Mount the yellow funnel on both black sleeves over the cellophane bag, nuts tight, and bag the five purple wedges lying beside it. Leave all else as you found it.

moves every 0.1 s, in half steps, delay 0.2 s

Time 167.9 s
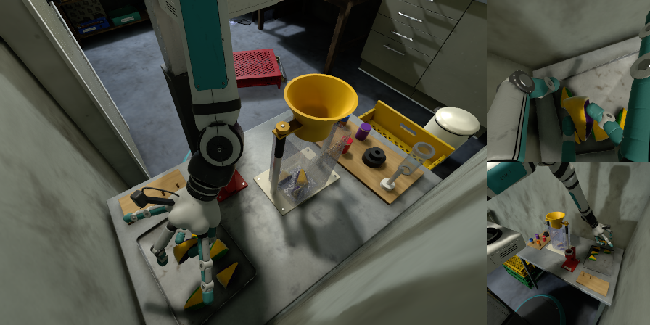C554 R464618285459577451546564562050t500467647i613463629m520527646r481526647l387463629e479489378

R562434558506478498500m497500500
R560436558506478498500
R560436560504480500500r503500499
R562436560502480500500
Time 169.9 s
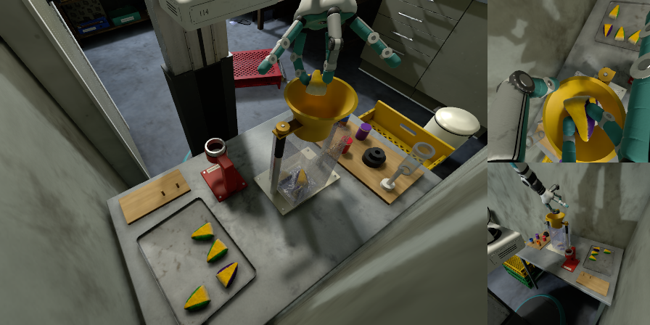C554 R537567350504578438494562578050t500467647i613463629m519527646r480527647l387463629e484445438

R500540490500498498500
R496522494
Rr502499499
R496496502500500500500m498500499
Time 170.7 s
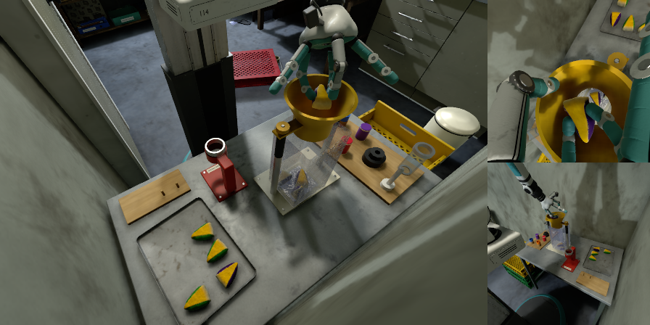C554 R540576350506579439493562578050t500467647i613463629m519526646r480527646l387463629e490448433

R494498500
hold
hold
R496498500
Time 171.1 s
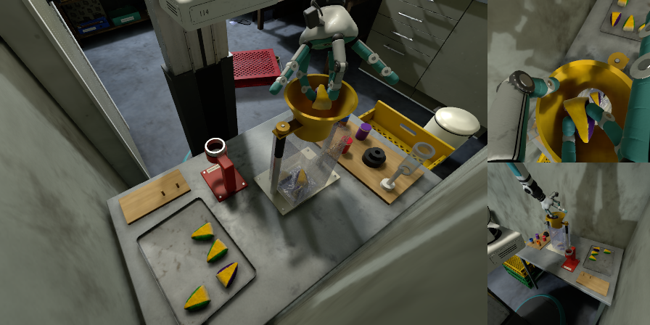C554 R540576349506579439493562578050t500467647i613463629m519527647r481527646l387463629e490448433

Rr502499500
Rm498500499
hold
hold
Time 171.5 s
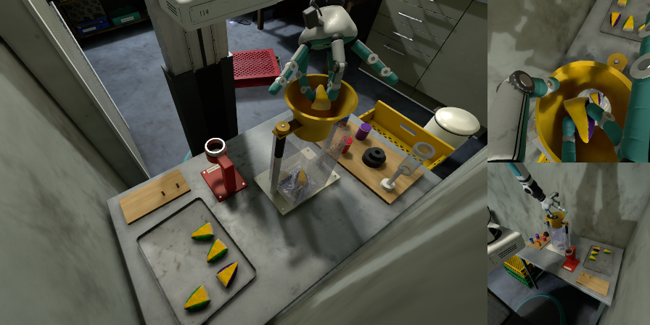C554 R539576349506579439493562578050t500467647i613463629m519527647r480527647l387463629e490448433

hold
hold
hold
hold
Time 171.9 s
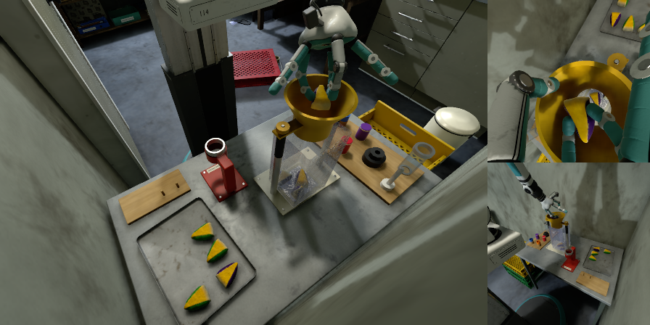C554 R539576349506579439493562578050t500467647i613463629m520527646r480527647l387463629e490448433

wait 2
Rr503500499
hold
Rm497500500
hold
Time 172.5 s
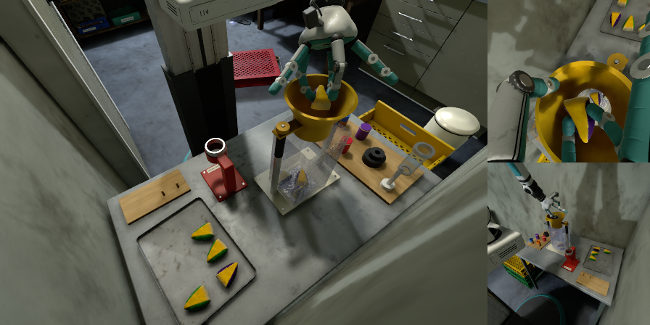C554 R539576349506579439493562578050t500467647i613463629m520527646r481527647l387463629e490448433

Rr502500500
hold
Rm498499500
hold
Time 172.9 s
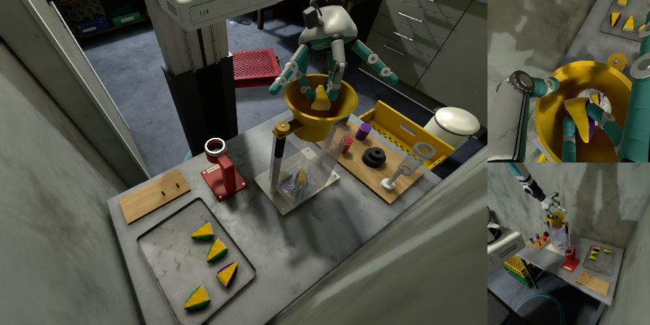C554 R539576349506579439493562578050t500467647i613463629m519527647r481527646l387463629e490448433

hold
Rr502499499
Rm498499499
hold
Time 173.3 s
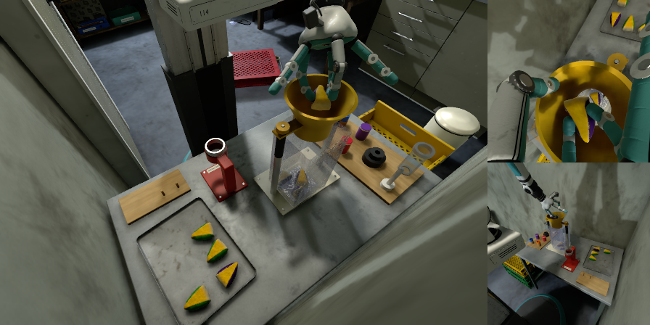C554 R539576349506579439493562578050t500467647i613463629m519527647r481527647l387463629e490448433

hold
hold
hold
hold
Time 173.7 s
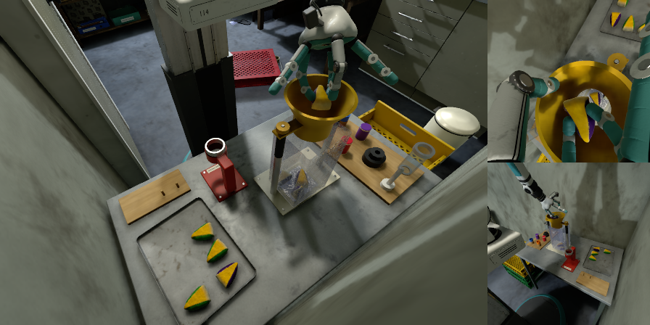C554 R539576349506579439493562578050t500467647i613463629m519526647r481527647l387463629e490448433

hold
Rr502499499
Rm498500499
hold
hold
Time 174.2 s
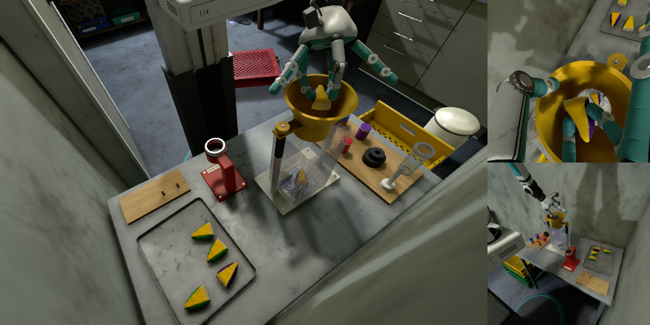C554 R539576349506579439493562578050t500467647i613463629m519526647r481527646l387463629e490448433

Rm499501500r501499500
hold
Rt500497500m500503500r500501500
R496496500t500494500m503506500r498505500
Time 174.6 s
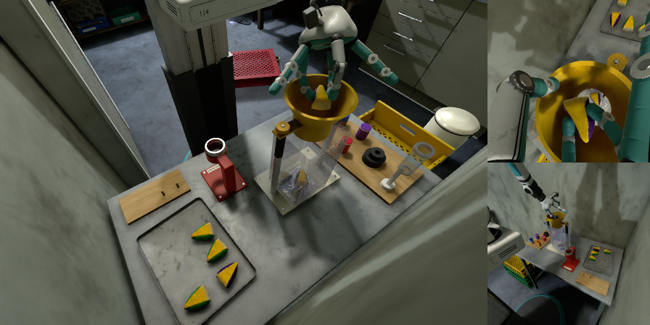C554 R539576349506579439493562578050t500467647i613463629m520527646r480527646l387463629e490448433

Rt500491500m505509500r495509500
Rt500490499m507512499r493512499
Rt500489499m508511499r492512499
Rt500489500m507508500r493509500
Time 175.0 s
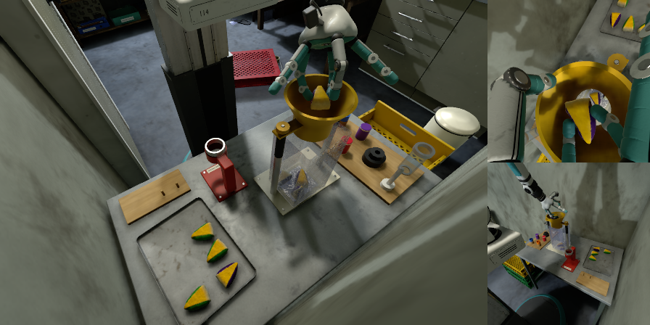C554 R539576349506579439493562578065t500459647i613463629m524534647r477533647l387463629e489447433

Rt500489500m506507500r494508500
Rt500489500m506507500r494508500
R496490502t500489500m507508500r493508500
R496472508t500489500m507509500r493509500
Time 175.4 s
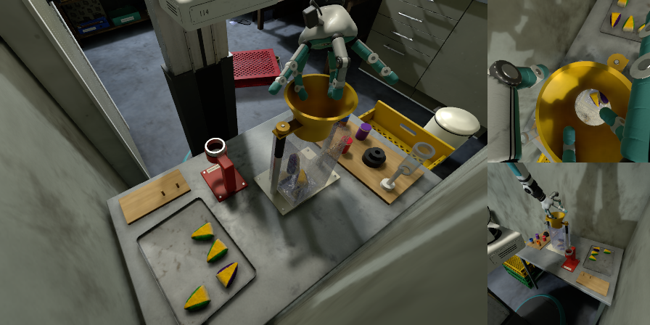C554 R539576349506579439493562578093t500446646i613463629m532545646r468544646l387463629e489447433

R490458504500504498500t500492500
R478450488500512496500m503504500r497504500
R466452462500522492500
R454462436502530490500
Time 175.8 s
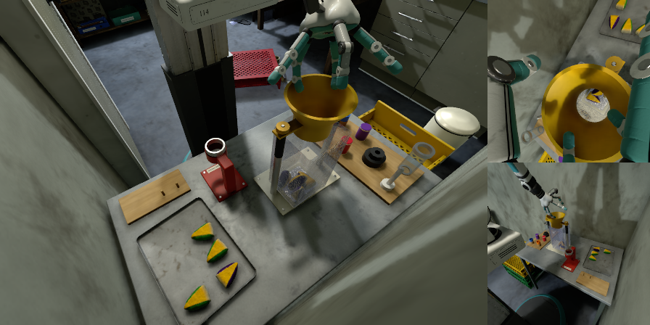C554 R538570350505579438495562578117t500433646i613463629m539554646r461554646l387463629e486446436

R444476418504536490500
R438496412504540490500
R438518412502540490500
R440540418502536492500
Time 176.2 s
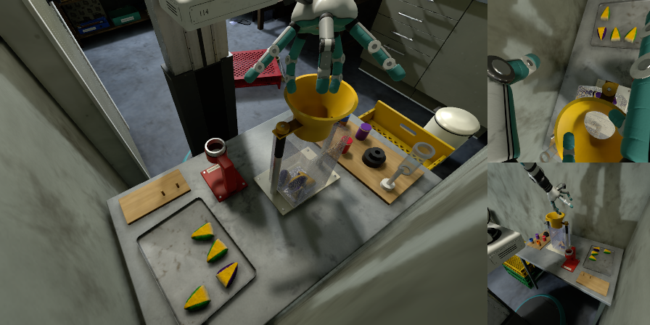C554 R528563335496580440518560578119t500432646i613463629m540555646r460555646l387463629e483445435

R444558426502530496500
R448568434500524500500
R450574440500520504500
R450578442502518506500
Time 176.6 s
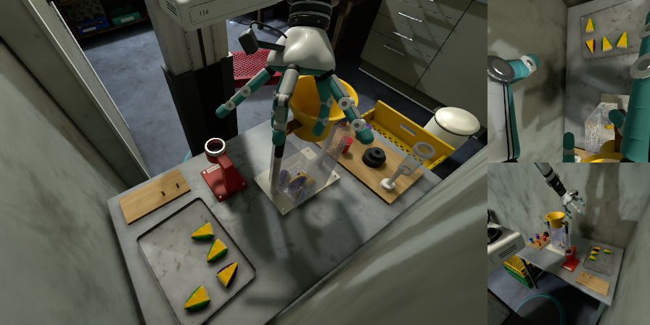C554 R516573318485582444540557572119t500432646i613463629m540555646r460555646l387463629e487451420

R450580442502516508500
R450580444500514508500
R452580444498514506500
R452580444498516506500
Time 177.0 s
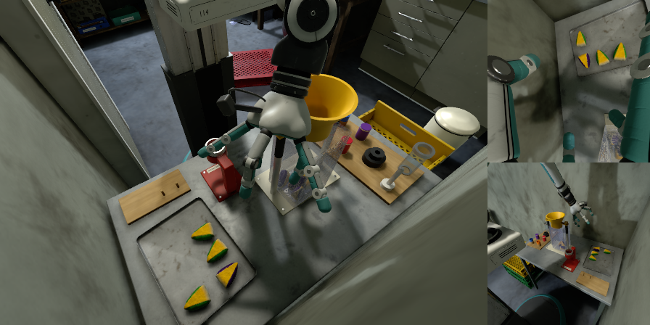C554 R505590305474582448547557567119t500432646i613463629m540555646r460555646l387463629e491463403

R452582444498516508500
R452582444498514508500
R452582446496514508500
R454582446496514506500
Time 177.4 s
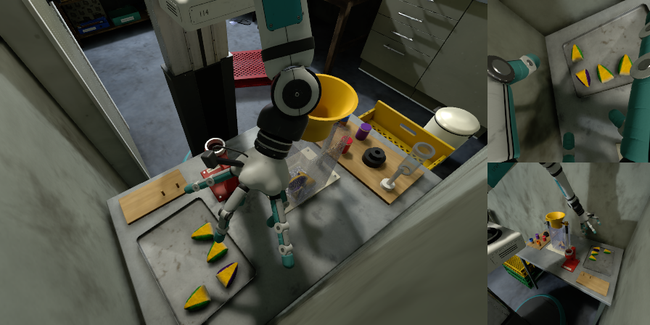C554 R494608292464580452551560561119t500432646i613463629m540555646r460555646l387463629e493479387

R456582448496514506500
R462584450496512506500
R470582458496508506500
R482572474
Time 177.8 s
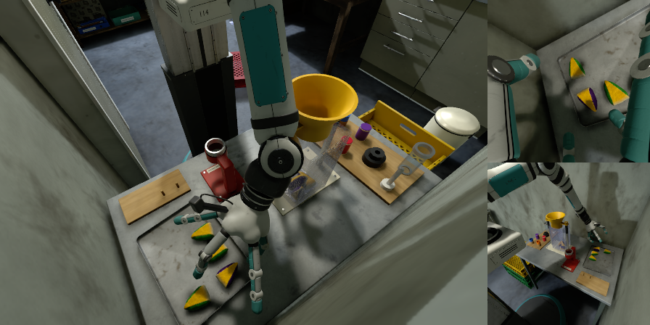C554 R484627280455577455555564554119t500432646i613463629m540555646r460555646l387463629e492500375

R492552490
R498524498
hold
hold
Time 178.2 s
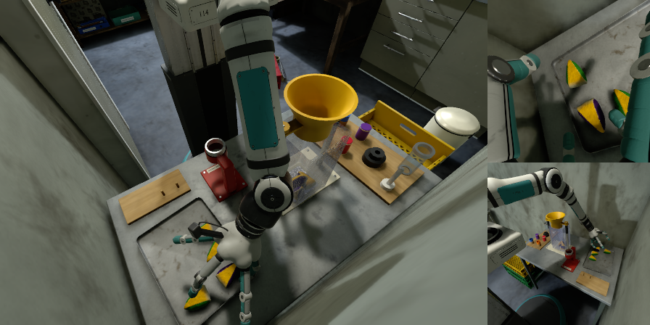C554 R480641275452576455555565552119t500432646i613463629m540555646r460555646l387463629e491518370

hold
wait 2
R502498504
hold
hold
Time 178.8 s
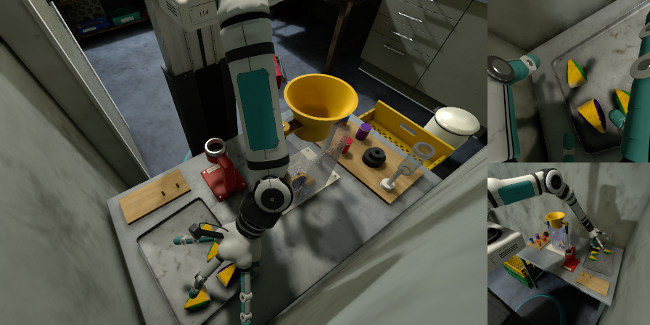C554 R480641275452575455555566552119t500432646i613463629m540555646r460555646l387463629e491519370

hold
R498510500t500506500m498497500r502497500
R496524500t500509500m496494500r504494500
R494532500t500512500m494492500r506492500
R494530498m493491500r506491500
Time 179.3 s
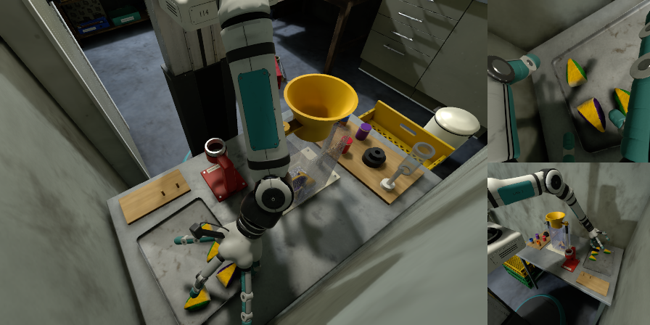C554 R481642275452575455555566552117t500434646i613463629m539554646r461554646l387463629e491519370

R496530500t500505500m493491500r507491500
R496530500t500504500m493491500r507491500
R496530498t500506500m493491500r507491500
R496526498t500509500m493490500r507490500
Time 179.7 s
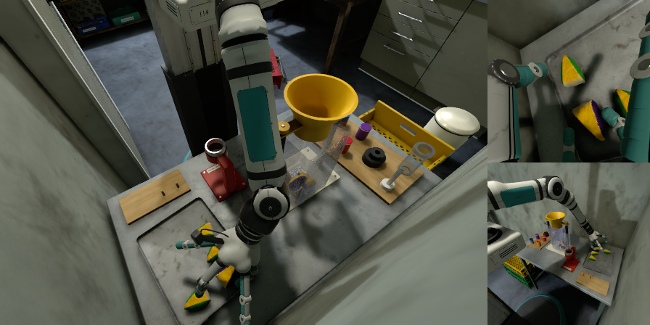C554 R480650275452575455555566552091t500446647i613463629m531543646r469543646l387463629e491528369

R496514500t500510500m493490500r507490500
R498504502t500511500m493491500r507491500
R500500502t500511500m497497500r503496500
R500502502t500505500m497497500r503496500
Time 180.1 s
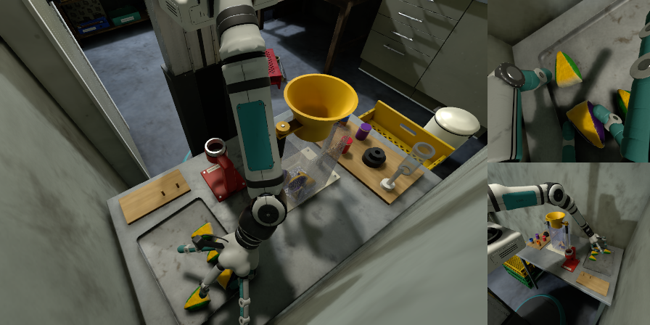C554 R479654274452575455555566552069t500455647i613463629m524533646r476533646l387463629e491532369

Rt500505500r503498500
R498500502t500502499i499500500m497498499r503498499l501500501
R498500502t500506498i497501502m495495498r505496498l504502504
Rt500499500i500500499m499500500r502500500l500501500
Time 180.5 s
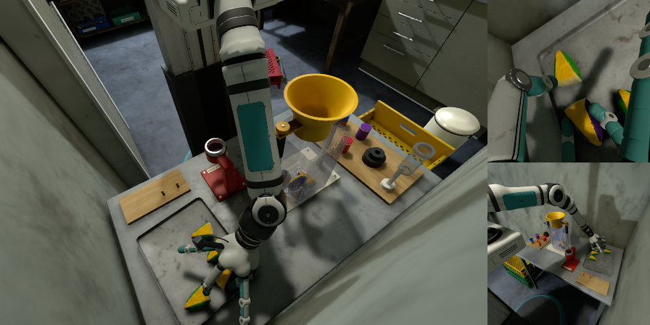C554 R479655274452575455555566552054t500465647i613464629m522528647r478527647l387463629e491533369

R500500502t500502500i501500500m497499500r503498500l500501500
R500502502t500504499i498500502m496497499r504496499l503501502
Rt500508497i495502504m494494497r506494497l506501505
Rt500498501i501500499m498501500r502500500l498499498
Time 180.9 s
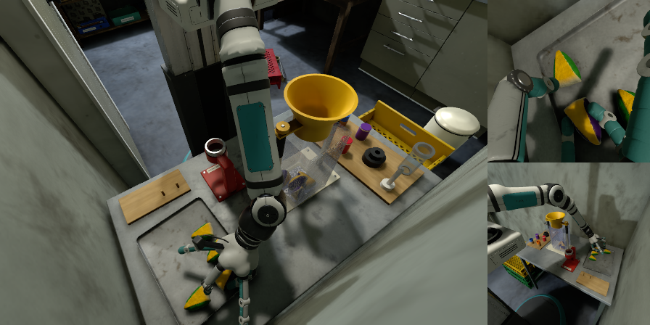C554 R479655274452575455555566552050t500467646i612464629m521526647r479526647l388464630e491533369

Rr500504501
R498496502m500504501r500506501
R498488502
R498478502
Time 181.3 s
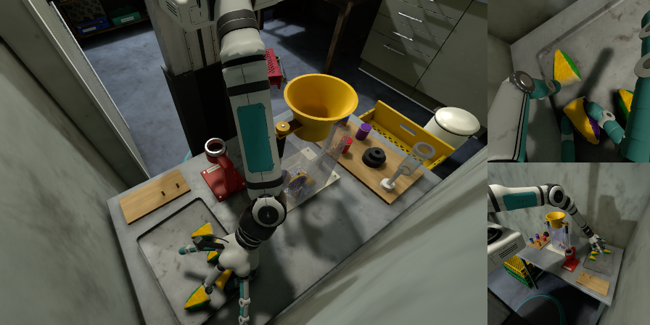C554 R479656274452575455555566552048t500468646i611464630m521525646r480524646l389464631e491533369

R498464502m498502500r502502500
R500448500m497501500
R500438502r502500500
R500436502
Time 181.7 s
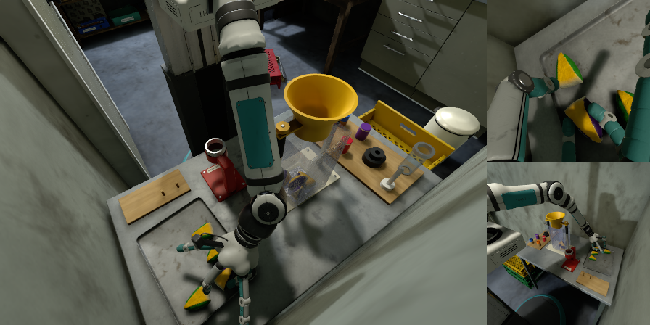C554 R479652274452575455555566552053t500467646i612464629m521528647r479529647l388464629e491529369

R498458502m497499500r503499500
R498484502m497498500r503498499
hold
Rm497498499r503498499
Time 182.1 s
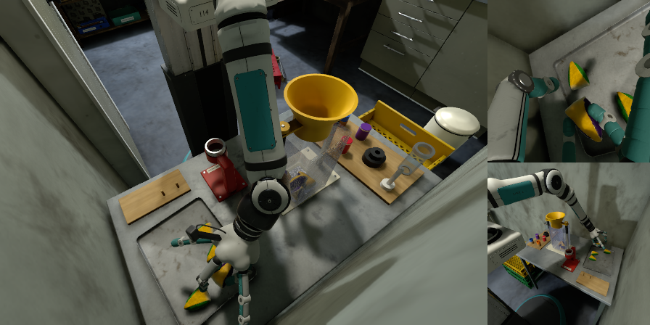C554 R479640274453575455555566552053t500467646i612464629m520529647r479529647l387464629e490518370

Rm497498499r503498499
Rr503498499
hold
Rm498498498
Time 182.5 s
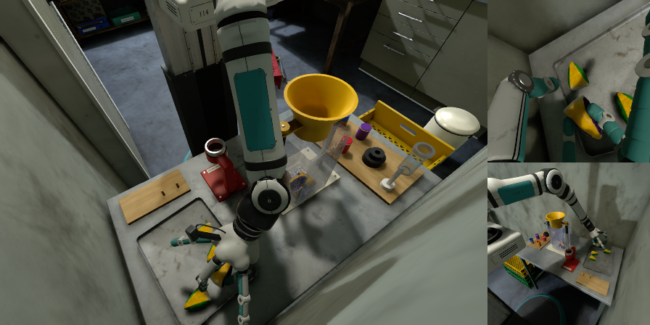C554 R479640274452575455555566552051t500467646i612464629m519528647r480527647l387464629e490518370

R500496502
R502474508
R504446516500498500500
R514424532502492500500m498499500
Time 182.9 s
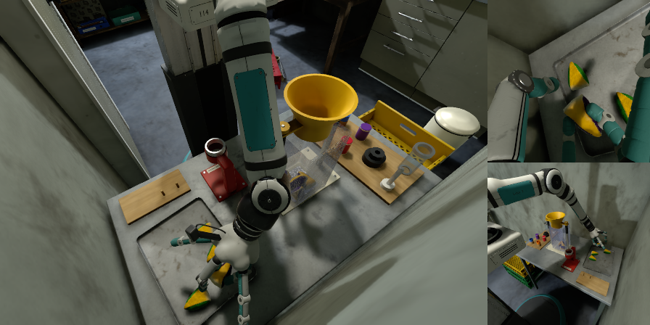C554 R479640274452575455555566552050t500467646i612464629m519526646r481527646l387464629e490518370

R528414548504488498500
R538410558506486498500r502499500
R542414562506484500500
R544416562506484500500m498500500
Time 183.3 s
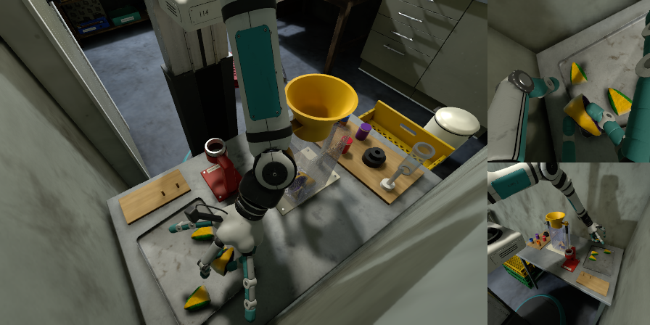C554 R483626280455576453552565556050t500467646i612464629m520526646r481527646l387464629e491501375

R546416562506482500500
R544418564506482500500
R544418564504482500500
R544418564504484500500
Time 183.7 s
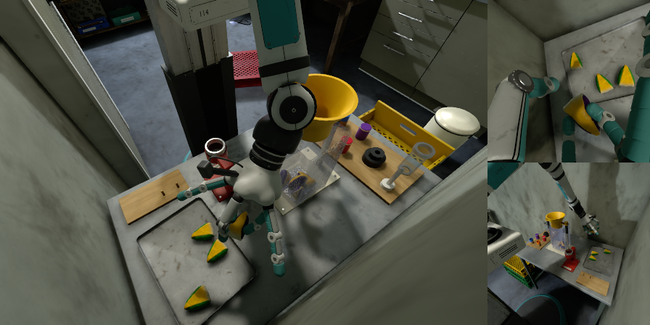C554 R494605295463578450543562565050t500467646i612464629m520527647r481526647l387464629e493476390

R544418564504484500500
R546418564502482500500m497499499r501500499
R546418564502482498500
R546420564502484498500
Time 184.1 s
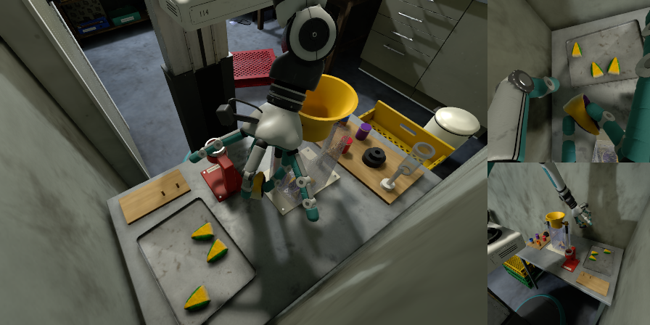C554 R504588308469579447534561572050t500467646i612464629m520527647r481526647l387464629e492461406

R546422566500484498500
R550430570500484498500
R554440574500486498500m498500499
R560460578498486498500
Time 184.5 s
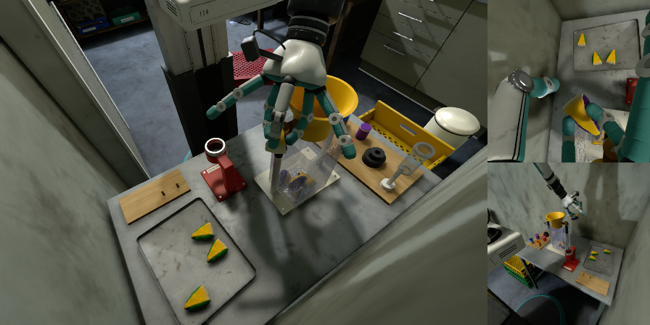C554 R513573321476579444526561575050t500467646i612464629m519527647r480526646l387464629e489453419

R564480582498486496500r502501500
R564500582498488496500
R562514576498488498500
R548528556500490498500
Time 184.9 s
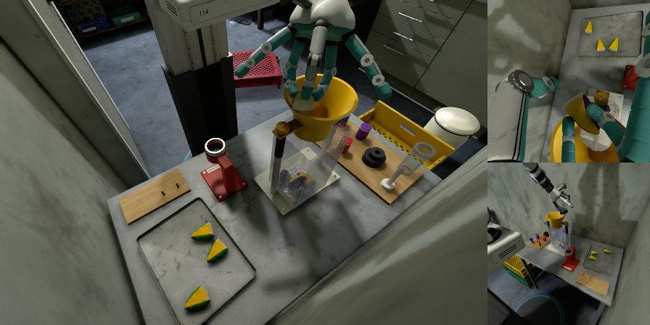C554 R527564338484579441519561577050t500467646i612464629m519527646r480526646l387464629e486447432

R530538532502492498500
R510546510
R500548496m498499500
R496534492500500500500
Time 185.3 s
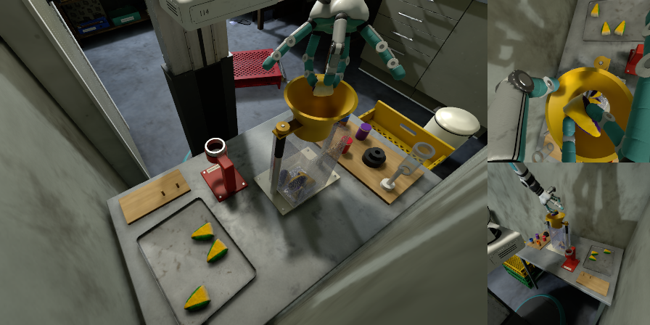C554 R538569350489579439514562577051t500467646i612464629m519527646r480527646l387464629e490447435

Rr502500500
hold
hold
Rr503499500
